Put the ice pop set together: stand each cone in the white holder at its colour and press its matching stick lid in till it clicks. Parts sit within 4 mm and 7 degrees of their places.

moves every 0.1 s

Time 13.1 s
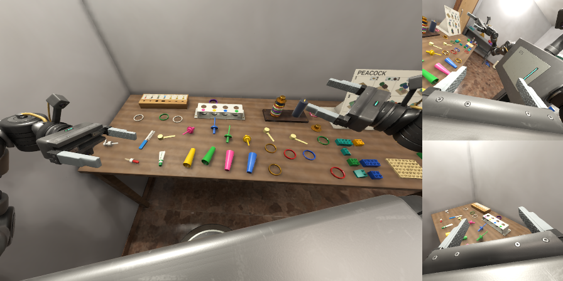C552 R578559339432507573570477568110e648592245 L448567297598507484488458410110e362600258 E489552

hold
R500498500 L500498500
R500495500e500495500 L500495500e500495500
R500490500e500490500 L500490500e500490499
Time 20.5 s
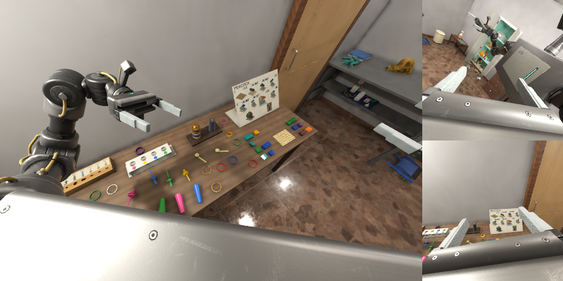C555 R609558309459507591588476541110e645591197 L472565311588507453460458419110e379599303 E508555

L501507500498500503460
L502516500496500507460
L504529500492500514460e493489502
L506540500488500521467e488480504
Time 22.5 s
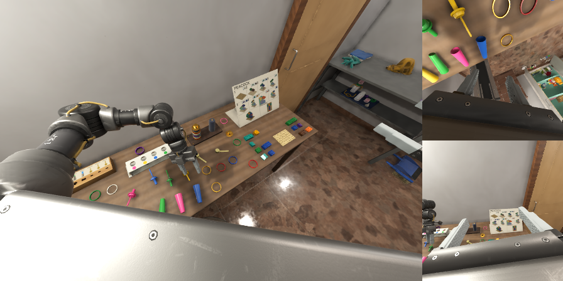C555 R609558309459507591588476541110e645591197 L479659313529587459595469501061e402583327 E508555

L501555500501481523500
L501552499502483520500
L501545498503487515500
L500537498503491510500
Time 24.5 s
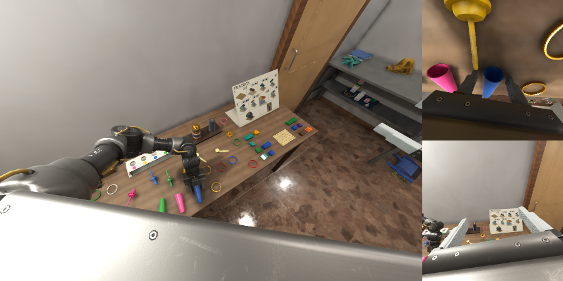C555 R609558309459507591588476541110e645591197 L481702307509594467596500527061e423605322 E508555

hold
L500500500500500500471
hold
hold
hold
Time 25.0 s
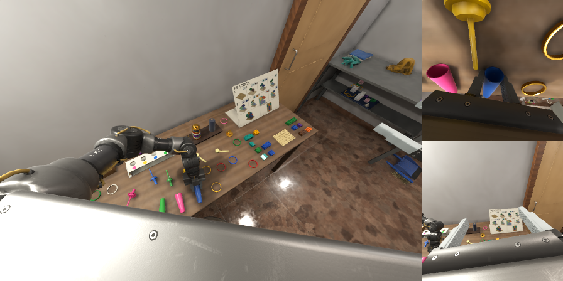C555 R609558309459507591588477541110e645591197 L481702307509594467596500527035e423605322 E508555

hold
hold
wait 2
L499493500
L498485502501500500500
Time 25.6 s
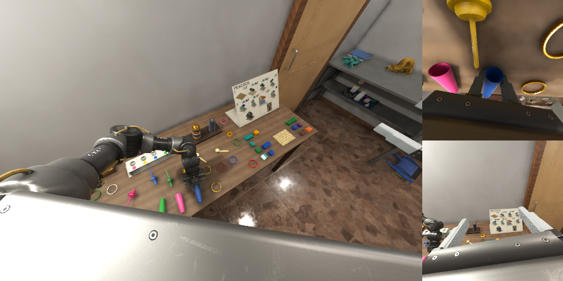C555 R609558309459507591588477541110e645591197 L480700307509594467596500528034e423604322 E508555

L492474507506501498500
L485466511512503497500
L476464518519505495500e457472505
L469467523524507495500e451473499
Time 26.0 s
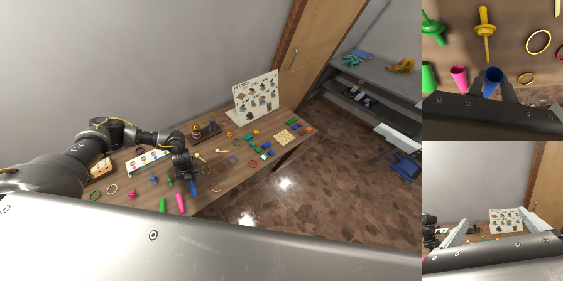C555 R609558309459507591588477541110e645591197 L475689311512598482597492523034e411596324 E508555

L463472526526507495500e447478490
L461476527527507496500
L460480528527507497500
L459483528527507498500
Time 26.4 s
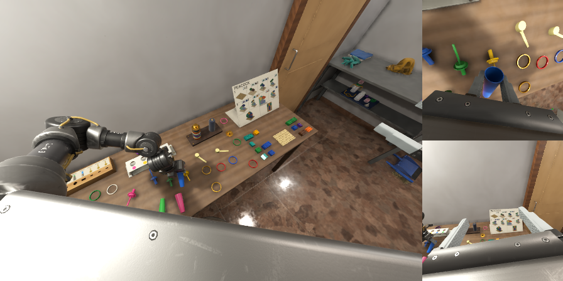C555 R609558309459507591588477541110e645591197 L458677324519596522598480506034e388588318 E508555

L459485528526506499500
L460487526525505500500
L459488527524505500500
L458488529524505501500e461504441
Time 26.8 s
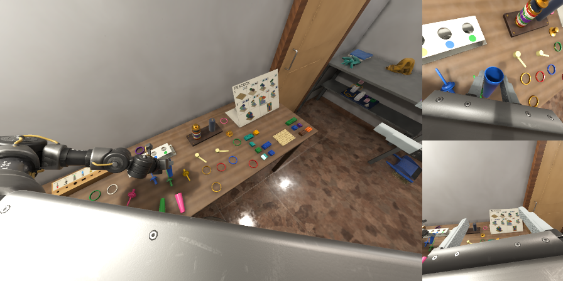C555 R609558309459507591588476541110e645591197 L441672335521583551598481491034e366586298 E508555

L456489531525504502500e471507447
L454490532526504503500
L454492534527503503500
L457493535526503504500
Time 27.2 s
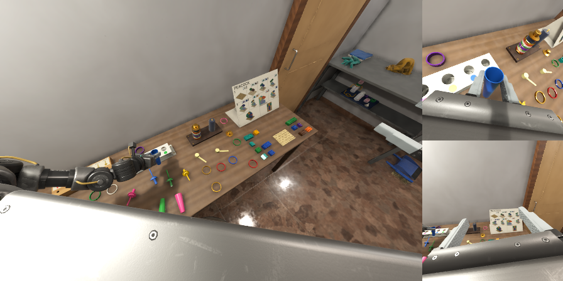C555 R609558309459507591588476541110e645591197 L423668348521562576598490481034e357588281 E508555

L464497532523502504500
L474500528519502503500
L484503522514501502500
L493504515509500501500
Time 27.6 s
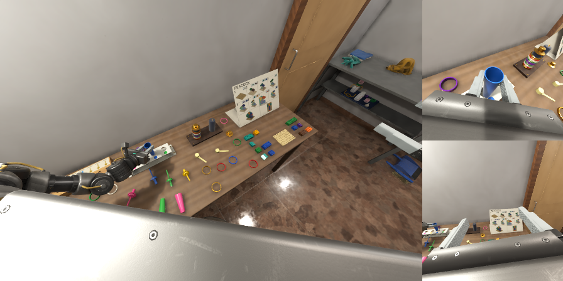C555 R609558309459507591588476541110e645591197 L413667357520545587598499478034e359592279 E508555

L499503509
hold
hold
hold
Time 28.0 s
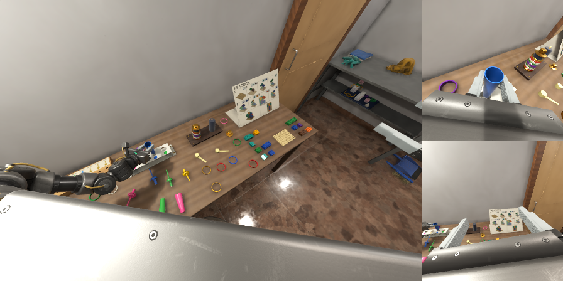C555 R609558309459507591588476541110e645591197 L412668360520542589598500478034e360594279 E508555

L500506500500500501500
L499512501499500501500
L499519501
L499524500
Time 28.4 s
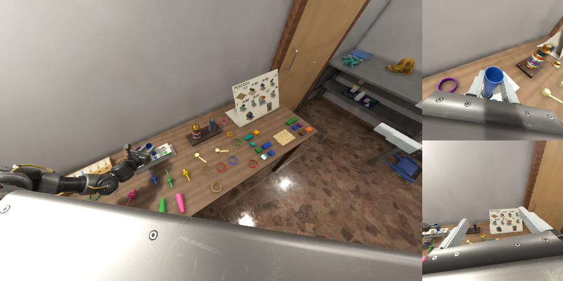C555 R609558309459507591588476541110e645591197 L412674360520543588598500478034e361597280 E508555

L500526500
L500523500
L500516500
L500510499
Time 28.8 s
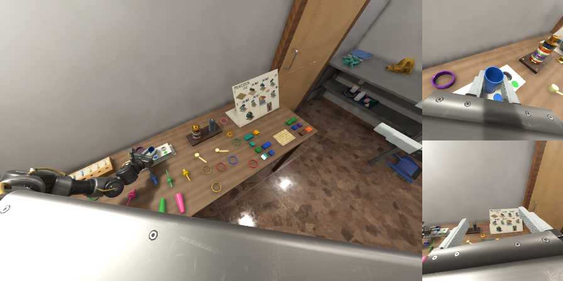C555 R609558309459507591588476541110e645591197 L412682360520542588598500478034e366603280 E508555

L500506500
L500504500500500500514
L500502500
hold
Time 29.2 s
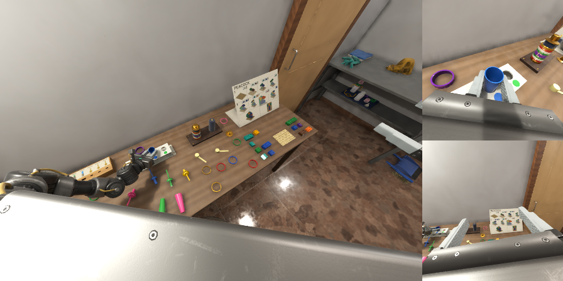C555 R609558309459507591588476541110e645591197 L412683360520542589598500478034e367604280 E508555

hold
hold
hold
hold
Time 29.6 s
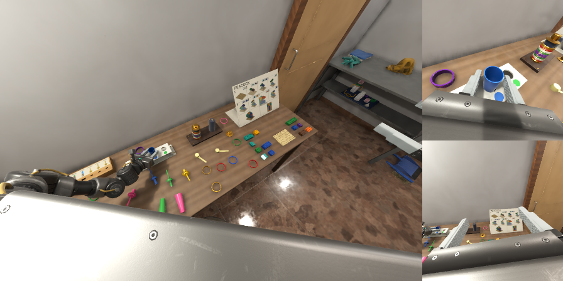C555 R609558309459507591588477541110e645591197 L412684360520542588598500478048e367604279 E508555

hold
hold
hold
hold
hold
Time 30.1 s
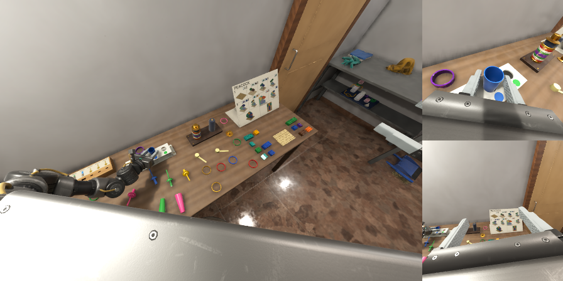C555 R609558309459507591588476541110e645591197 L412684360520542588598500478048e367604280 E508555

L499496495
L498491489498500500500
L500485479492499498500e482476497
L503481471485498496512e476464498
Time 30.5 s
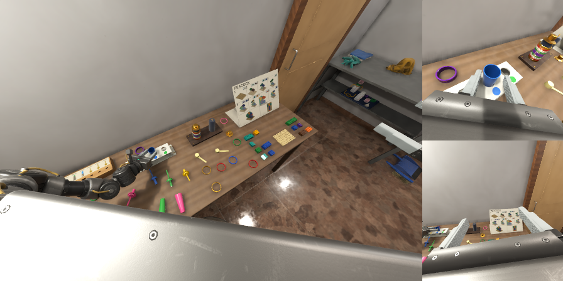C555 R609558309459507591588476541110e645591197 L412681356520546586598498479048e363600278 E508555

L510484465477497494500
L518490463471496493500
L524495462469494494500
L527499462469493495500
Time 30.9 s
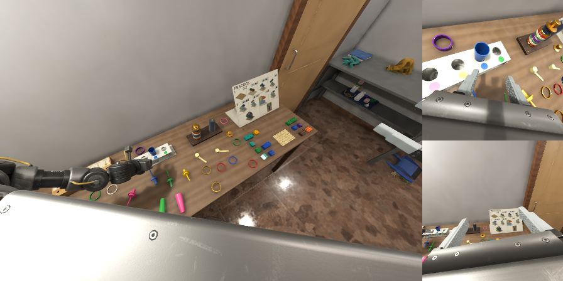C555 R609558309459507591588476541110e645591197 L420676339520576562598482491060e355586279 E508555

L530503461469492496500
L532505460470492498500
L534507460471491499500
L535508461472491500500
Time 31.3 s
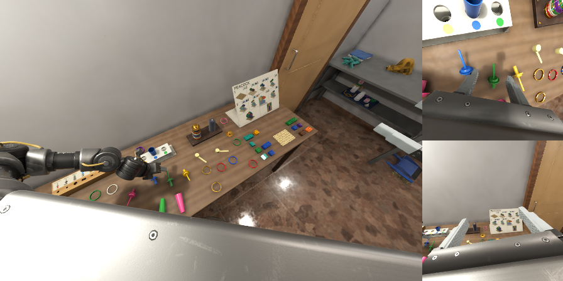C555 R609558309459507591588476541110e645591197 L433678322518594530597478510060e361585290 E508555

L536510460472491502500e544516550
L536511460473491503500e550517548
L536512462475491504500
L534513465477491505500
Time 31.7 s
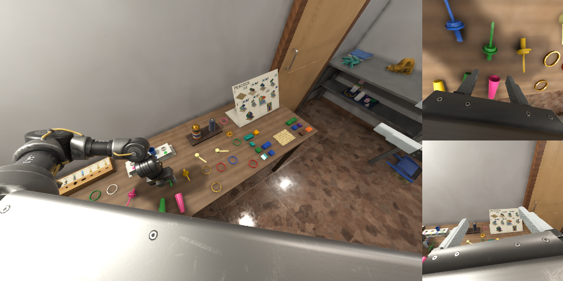C555 R609558309459507591588477541110e645591197 L448682307513599497595488529060e378592307 E508555

L529513470480493505500
L522512477484495504500
L514509484489496502500
L507506491494498501500
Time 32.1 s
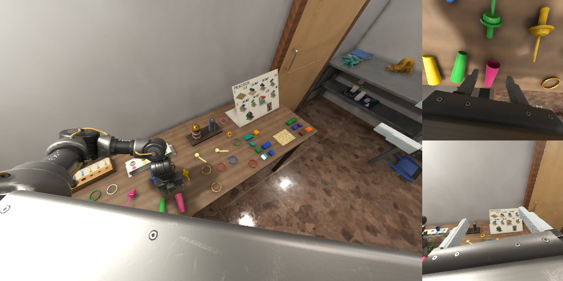C555 R609558309459507591588477541110e645591197 L455687298509597479593499537060e392598314 E508555

L503504496
hold
hold
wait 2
L501506499500499500500
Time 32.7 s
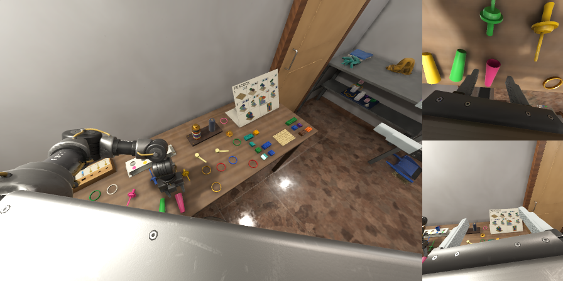C555 R609558309459507591588477541110e645591197 L456688298509597478593500536060e393599314 E508555

L501513497
L502521495
L502526494
L503525494
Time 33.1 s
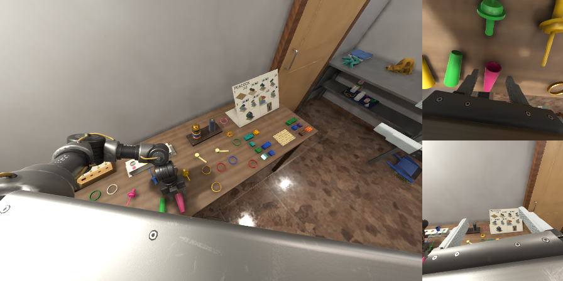C555 R609558309459507591588476541110e645591197 L457695296509597477593500537060e395604312 E508555

L502520495
L501513497
L500508498
L500504499
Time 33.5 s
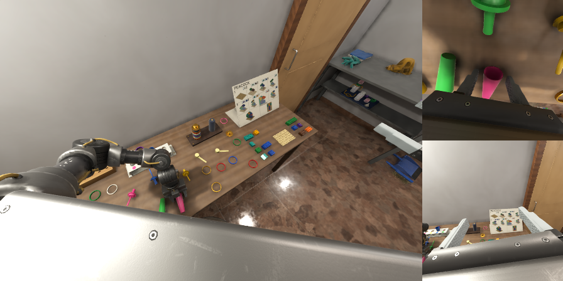C555 R609558309459507591588476541110e645591197 L457702295509597478593500537060e396607309 E508555

hold
hold
L500500499500500500471
hold
hold
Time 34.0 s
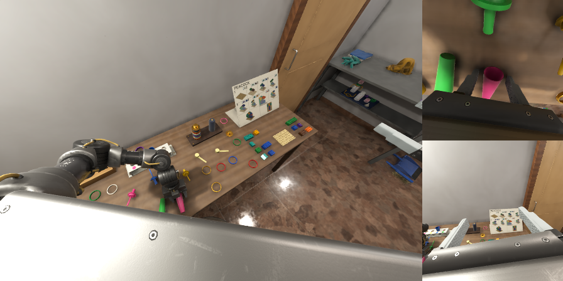C555 R609558309459507591588477541110e645591197 L457702294509597478593500537054e396607309 E508555

hold
hold
hold
hold
hold
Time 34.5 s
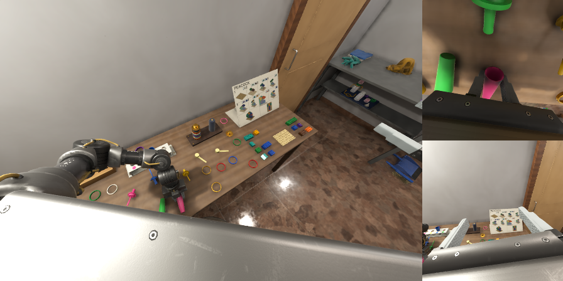C555 R609558309459507591588477541110e645591197 L457702294509597478593500537034e396607309 E508555

L499493501
L497485502501500500500
L491473506506502499500
L484465511512504497500
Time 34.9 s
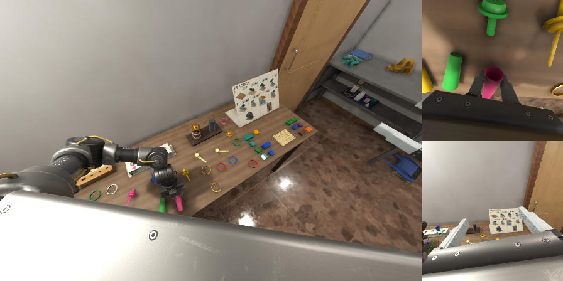C555 R609558309459507591588477541110e645591197 L455694296510598483593497536034e393604310 E508555

L474463517519507495500
L468467522524509495500
L463472524527509495500
L460477525528509496500e438471447
